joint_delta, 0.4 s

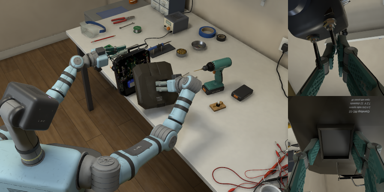R joints 66 32 56 59 -92 -35, 610 -328 136, 60 51 -61, -54 82 16, 56. L joints 77 -17 32 56 -40 -65, 691 -111 249, 65 -76 -4, 75 64 17, 6. Torso joints 123. Camera -433 -417 1043, 72 13 -68, 18 -98 0

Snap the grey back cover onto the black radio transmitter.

R426494508651641383490 L524502428537514462494
